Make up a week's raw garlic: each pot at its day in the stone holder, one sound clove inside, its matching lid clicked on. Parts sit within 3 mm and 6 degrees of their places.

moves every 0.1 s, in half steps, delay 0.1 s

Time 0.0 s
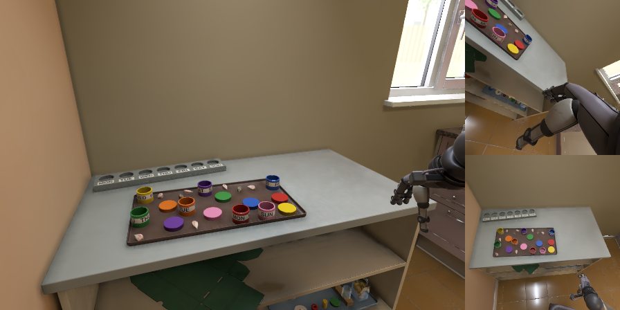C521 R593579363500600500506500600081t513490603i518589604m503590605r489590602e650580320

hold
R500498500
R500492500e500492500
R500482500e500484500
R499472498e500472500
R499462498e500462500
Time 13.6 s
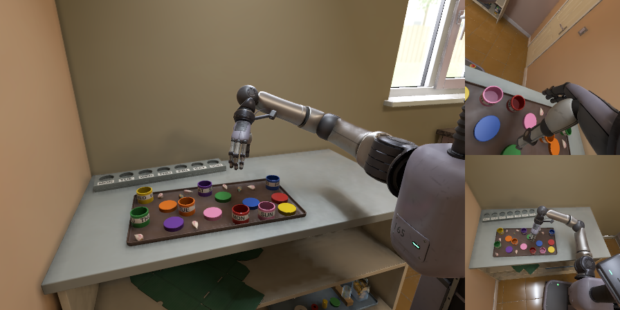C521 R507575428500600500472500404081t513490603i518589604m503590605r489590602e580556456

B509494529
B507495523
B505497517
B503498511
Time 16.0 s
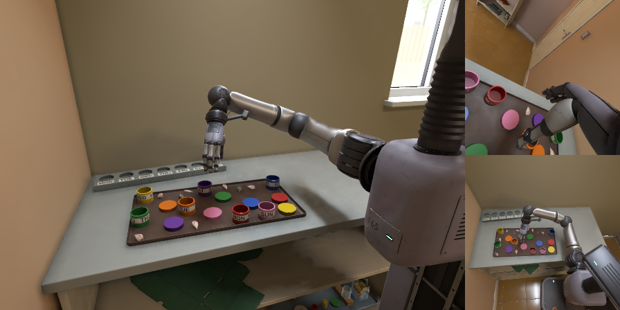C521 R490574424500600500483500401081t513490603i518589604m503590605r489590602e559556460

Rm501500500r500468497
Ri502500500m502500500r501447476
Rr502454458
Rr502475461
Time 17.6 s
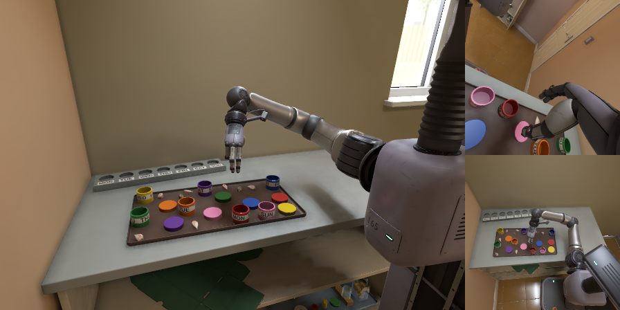C521 R507575422500600500484500401058t513505605i520574606m505576605r492534555e574559463

R594582480t500498500i500501500m500501500
R570596484499498498500m500501500
R545598489
R525584493e544500490
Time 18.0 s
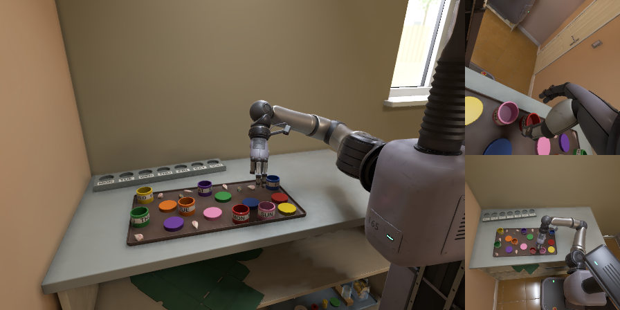C521 R523587419499600500485500401059t513504605i520575606m505576605r492534556e592564462

R512564495
R505542496
hold
hold
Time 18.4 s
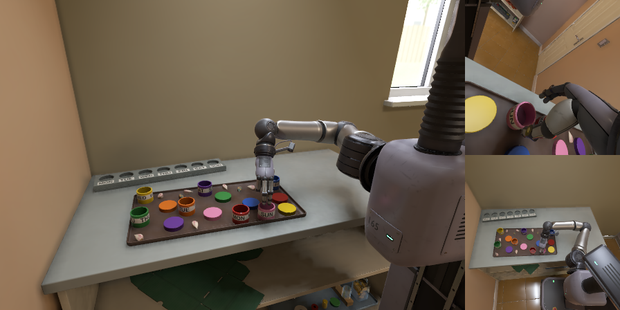C521 R527599418500600500485500401059t513504605i520575606m505576605r492534556e598564461

R499500498
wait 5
R499500498
hold
R497500500
hold
hold
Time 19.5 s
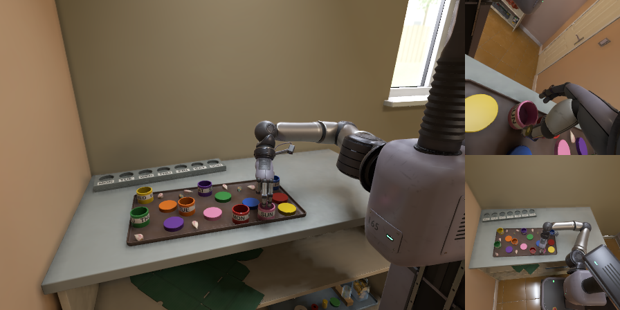C521 R527600418500600500485500401059t513504605i520575606m505576605r492534556e598564461

hold
R501518494
R502536493
R502548493502500499500
R502544496
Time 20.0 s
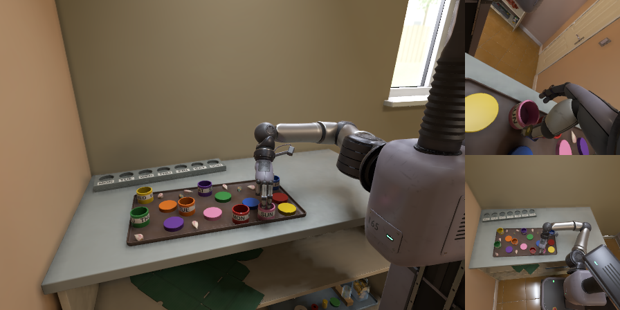C521 R527603418500600500485500401059t513504605i520575606m505576605r492534556e598564461

R500530497
hold
hold
hold
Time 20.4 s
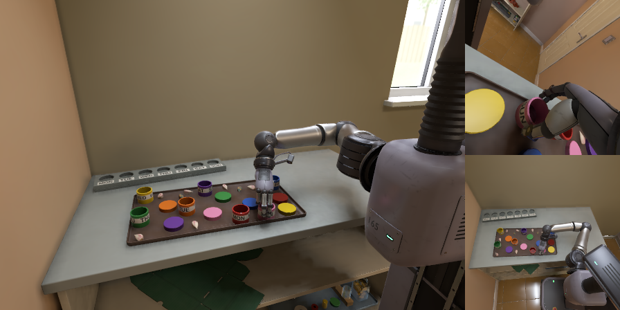C521 R527609417500600500485500401059t513504605i520575606m505576605r492534556e598563461

hold
R499500498t500503500i500497500m500495500
R499502498
Rt500503500i500497500m500495500
Rt500503500i500496500m500495500
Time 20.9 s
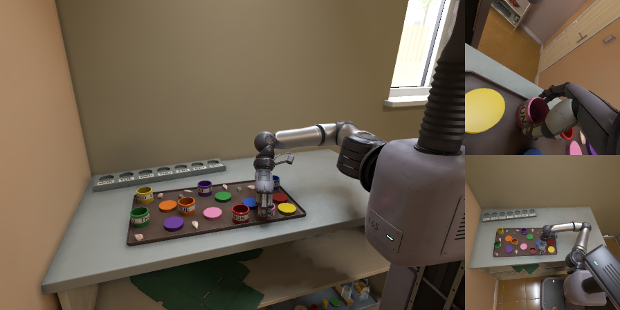C521 R527609417500600500485500401054t513506605i520573606m505571605r492534556e598563461

Rt500503500m500495500
Rt500503500i500496500m500495500
Rt500499500i500496500m500499500
Ri500496500
Ri500495500m500501500
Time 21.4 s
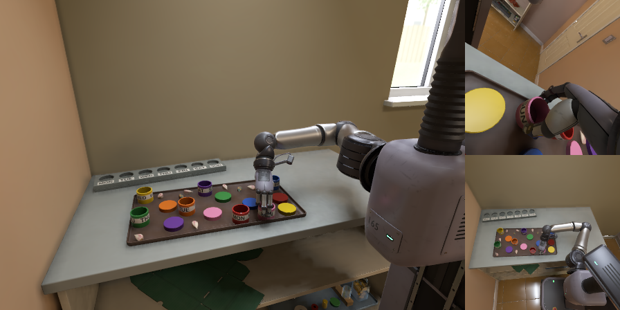C521 R527609417500600500485500401049t513507605i520568606m505568606r492534556e598563461

R499496498t500499500i500499500m500499500
R499486498t500505500i500499500m500497500r500500499
R499470498t500510500i500497500m500495499r500500497
R498448501t501513499i500495499m500494498
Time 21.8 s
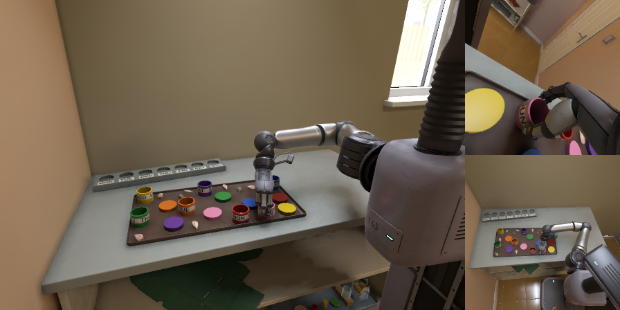C521 R527608418500600500485500401048t513506605i520566606m505566606r492534555e598563461

R496430508500504500500t501511499
R487424529500516500500t501512499i499493499m500493499r500500498
R475428552500530500500r500500498
R464448573500540500500r500500498
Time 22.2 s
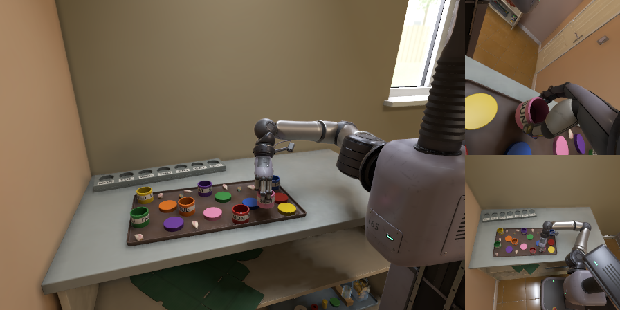C521 R526597420500600500481500402046t513508605i520566605m505566605r492534552e598564461

R459468585500546500500t500512499r500500498
R457486592500548500500
R457494592500550500500r500500498
R457500592500550500500
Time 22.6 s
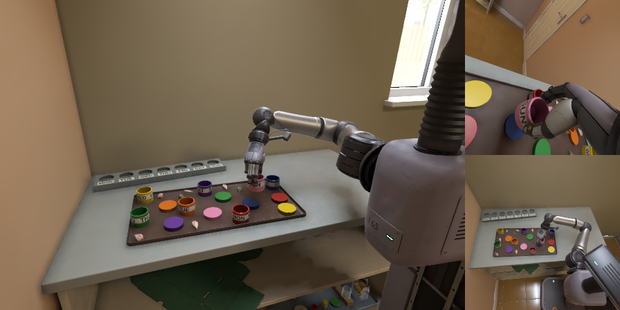C521 R519592434500600500457500410046t513507605i520565605m505565605r492534550e598563461

R457500592502550499500
R457500592503550500500i500494499r500501498
R457500592503548500500
R455500591501548502500
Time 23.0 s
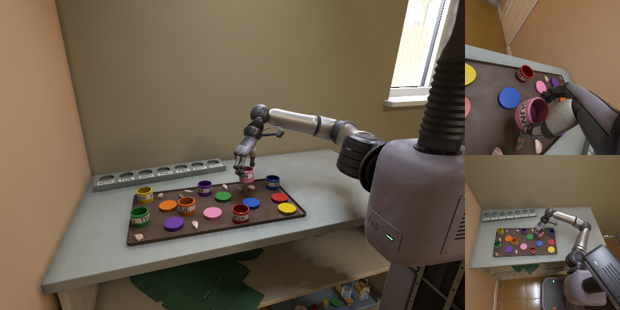C521 R512592450501600500433500426045t513507605i520565605m505565605r492534548e597563461

R455498591500548500500
R455498591500550500500r500501499
R458498591502550499500
R458498591503550500500
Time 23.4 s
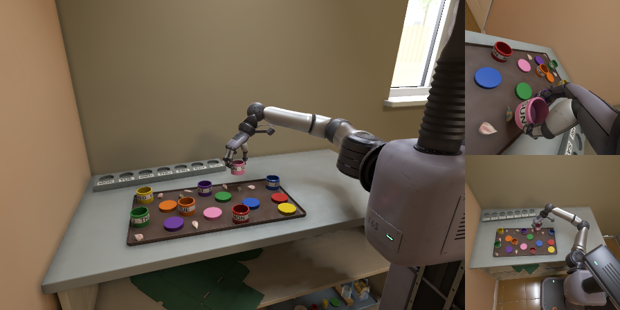C521 R504592465501600499415500447045t513507605i520565605m505565605r492535547e593562462

R457498592503550500500
R455498591501550502500
R455500591501550502500
R457500590501550502500
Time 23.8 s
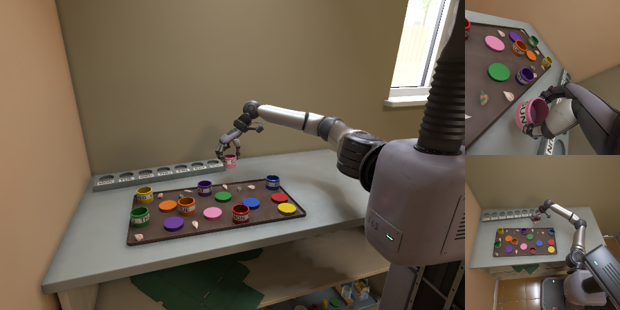C521 R498592479501600500405500470045t513507605i520565605m505565605r492536546e588560463

R457498592503550500500
R457498592502548499500
R457498592502548499500
R455498591503548500500
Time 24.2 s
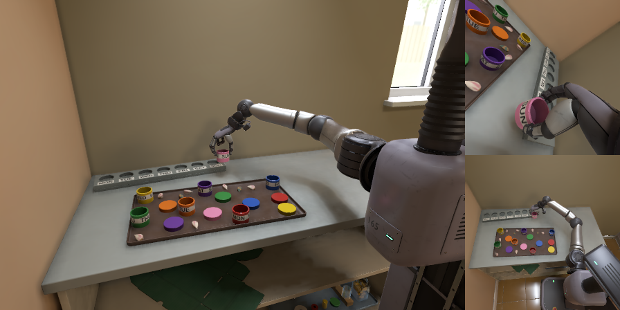C521 R490592497501600499400501501045t513507605i520565605m505565605r492536546e579559463

R457498590503548500500
R461500581501546502500
R466502569501540502500
R475506552501530502500
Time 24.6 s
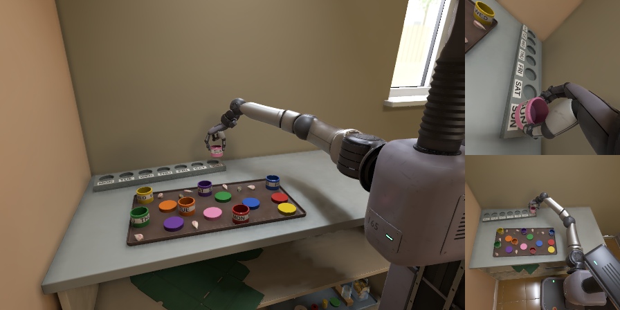C521 R483593511500600499404501528045t513507605i520565605m505565605r492536546e566558462

R482508535503520500500
R491506518
hold
hold
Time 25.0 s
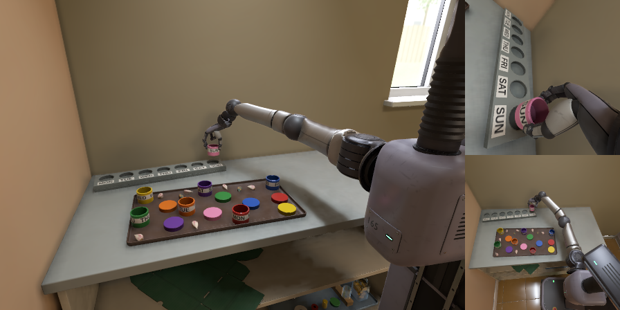C521 R480594518500600500408500539045t513507605i520565605m505565605r492536546e556557459

hold
R500498497
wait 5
R503498497
hold
hold
R502498496
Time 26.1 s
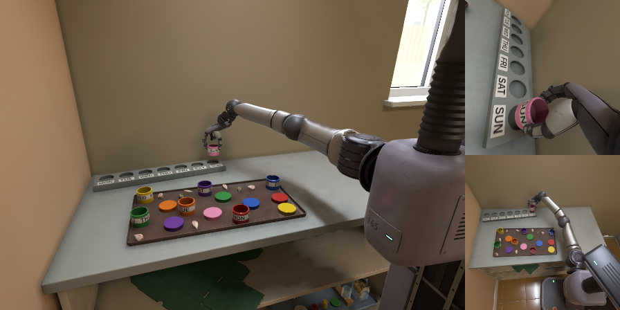C521 R480594518500600500408500539045t513507605i520565605m505565605r492536546e556557459

hold
hold
hold
R497518503502502499500
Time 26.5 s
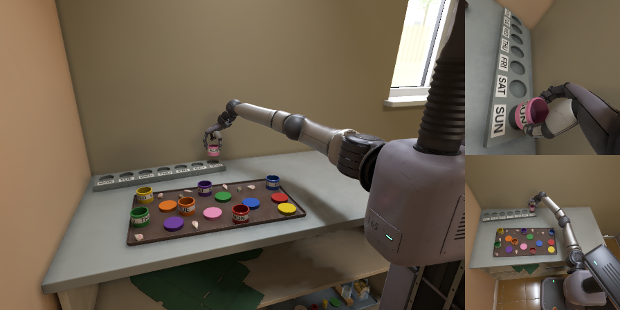C521 R481594518500600500408500539045t513507605i520565605m505565605r492536546e556557459

R494538508503502497500
R491556508503500495500
R492558506
R494550502503500497500
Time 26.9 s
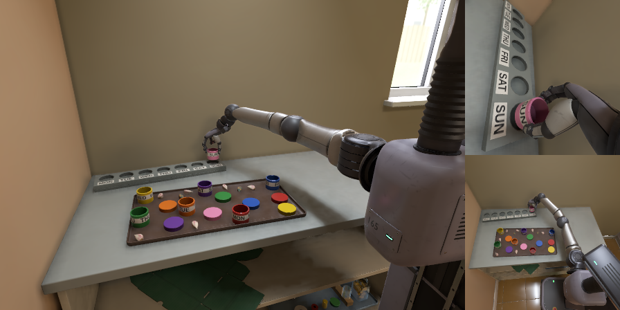C521 R479600519502600501408501539045t513507605i520565605m505565605r492536546e554558458

R500538500
R502530499
R502526496t502513499i498495499
R500516497
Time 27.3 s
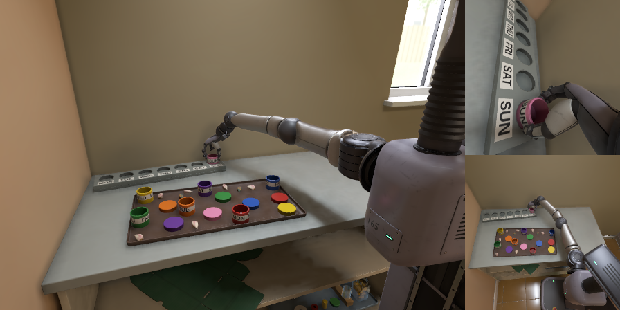C521 R479607520503600502408501540045t512507605i520565605m505565605r492536546e551560458

hold
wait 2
Rt501509500i500496500m500496499
R502504499t500503500i500499500m500499500
Rt500499500i500501500m500501500
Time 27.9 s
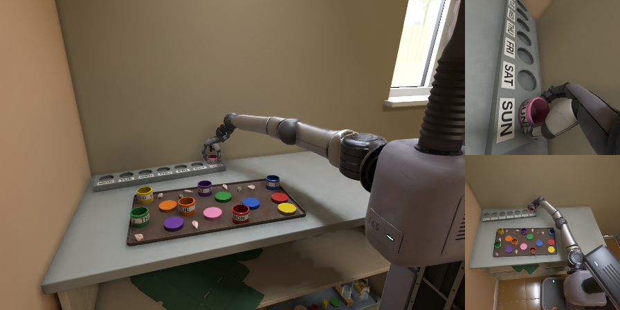C521 R479608519502600503408501539046t513507604i519565605m505565605r492536546e551560457

R502502499t500498500i500502500m500502500
R502490499t500497500i500503500m500503500
R500470497t500496500i500504500m500504500
R503446495500498500500t500495500i500508500m500509500r500499504
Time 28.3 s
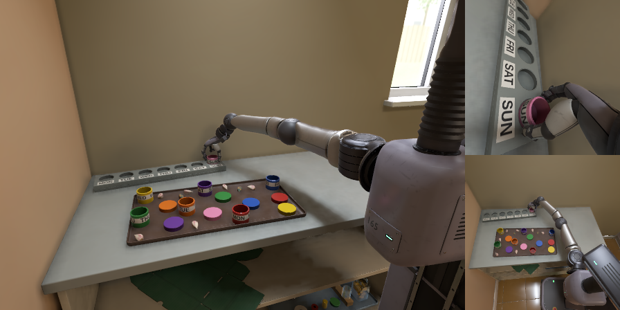C521 R479609520503600502408502540050t513504604i519567605m505567605r492536546e551560457

R510430487500494500500t500498500r500498506
R528426472500482500500t500501500m500505500r500498507
R552434453498472501500
R571454439498460501500r500500503
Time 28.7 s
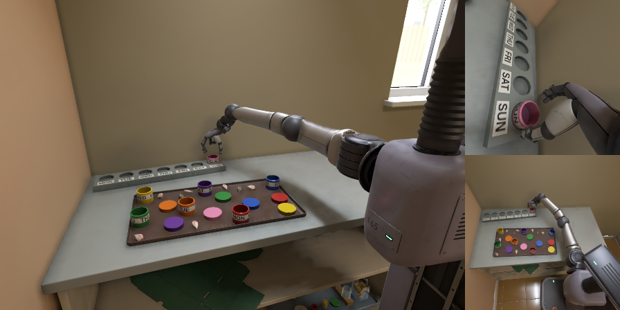C521 R481598517503600502406502534061t513502604i519575605m505575605r492534553e555558459

R584474429497456500500r500500502
R584488423497452500500
R585496420497450500500
R583498422497450500500e600500499
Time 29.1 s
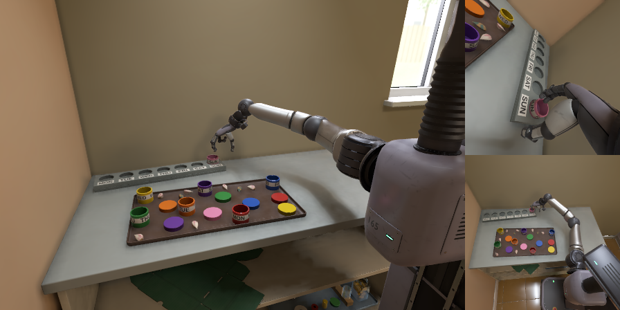C521 R494593506502600502401501511060t513503604i519575605m505575605r492534555e575559463

R586500422497450500500
R584500423497450500500
R584500423497450500500
R584500423497450500500
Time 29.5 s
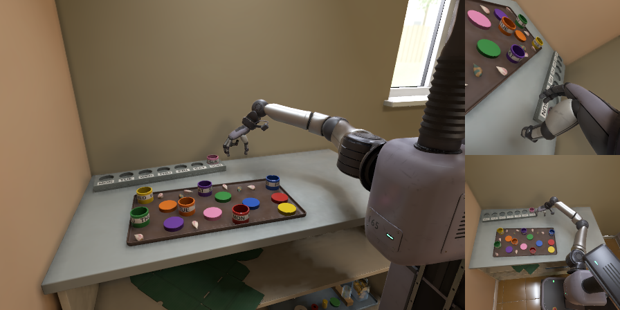C521 R508593494501600502402501483060t513503604i519575605m505575605r492534555e591560462

R584500423497450500500
R584500423497450500500
R582500423496450498500
R582502423496450498500
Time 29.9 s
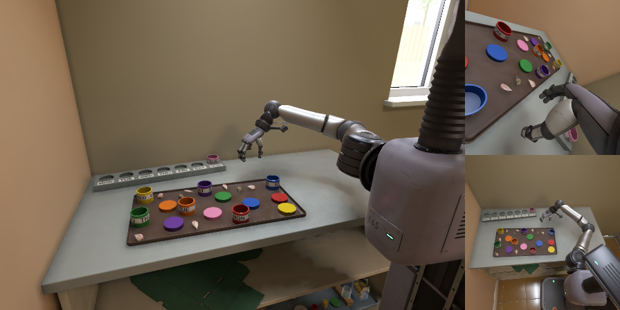C521 R520593483500600502409501459060t513503604i519575605m505575605r492534555e604562459

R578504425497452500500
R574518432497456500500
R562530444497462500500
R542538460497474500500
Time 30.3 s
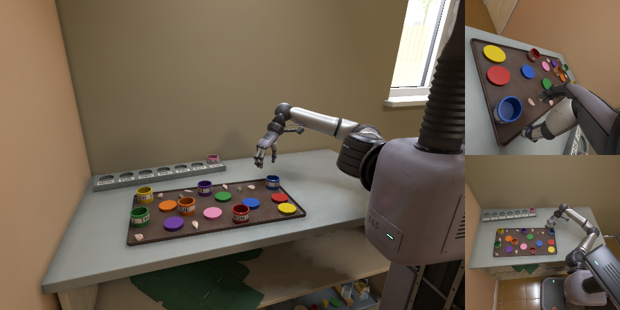C521 R535595470500600501425501434060t513503604i519575605m505575605r492534555e613565454

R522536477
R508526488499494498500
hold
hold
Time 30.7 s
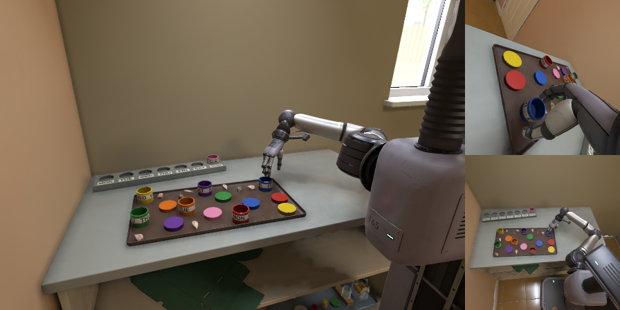C521 R539600467500600500431500428060t513503604i519575605m505575605r492534555e618567452

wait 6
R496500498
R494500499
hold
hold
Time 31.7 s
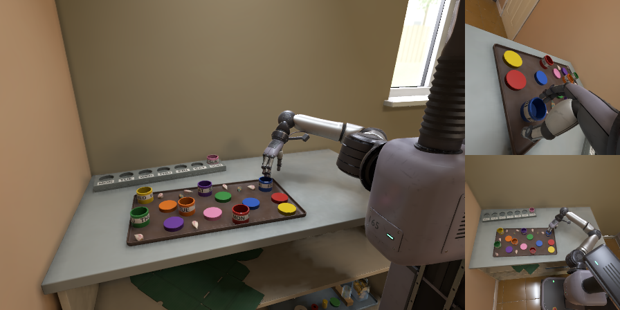C521 R539601467501600500431500427060t513503604i519575605m505575605r492534555e617567452

R499498498
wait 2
R491498495
R482500491
R471500487
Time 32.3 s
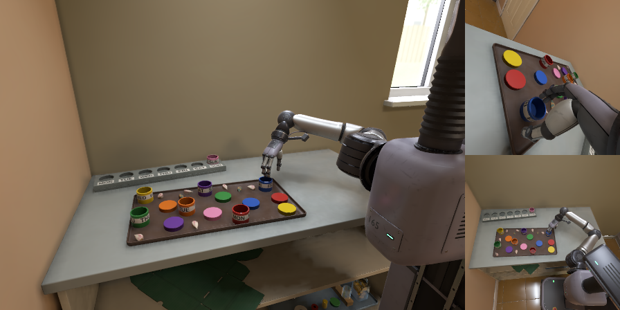C521 R539601467501600500431500427060t513503604i519575605m505575605r492534555e617567452

R465500485501500502500
R466498484
R471498487
R482498491
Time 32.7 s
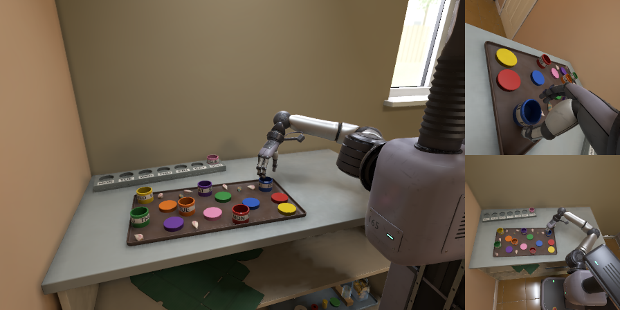C521 R534601465500600500431500427060t513503604i519575605m505575605r492534555e614566454

hold
hold
hold
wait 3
R497518497500498500500
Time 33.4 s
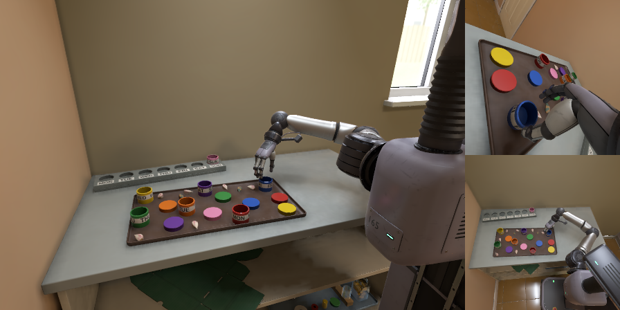C521 R532601464500600500431500427060t513503604i519575605m505575605r492534555e613566454

R499534496e497516500
R497546497
R500544497
R500530497
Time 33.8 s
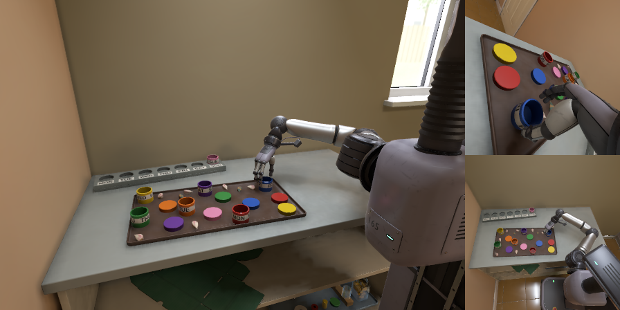C521 R532606464500600500432500427060t513503604i519575605m505575605r492534555e613568454

R500514497500500500500
hold
R499500498
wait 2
Rt500506500i501494500m500495500
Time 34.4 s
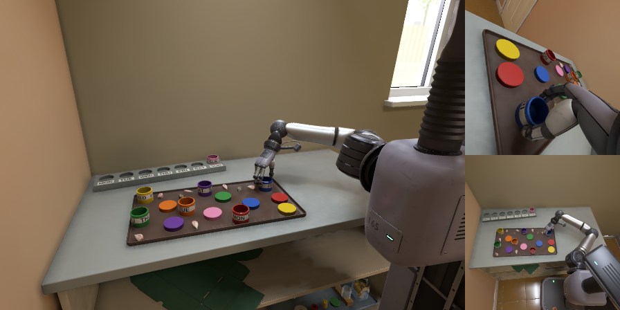C521 R532609464500600500432500427060t513503604i519575605m505575605r492534555e613569454

R497500497
Ri500494500m500495500
Rt500505500i500494500m500495500
Rt500505500m500495500
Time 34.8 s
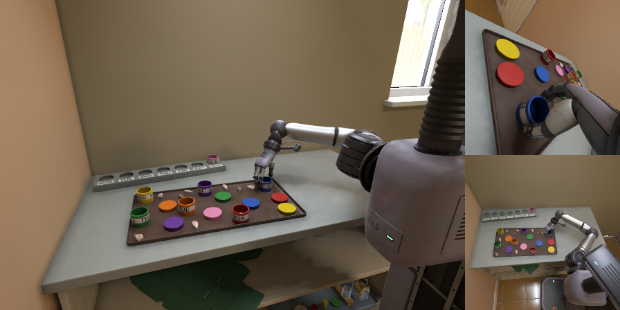C521 R532609464500600500432500427050t513508604i520569605m505570605r492534555e613569454

Rt499500500i500500501m500495500
Ri500501500m500495500
Rt500504500i499497500m500499500
Rt501510499i499495499m500498499r500500498
R499498498t501515499i499493500m500496499
R499486498t501513499i500494500r500500497
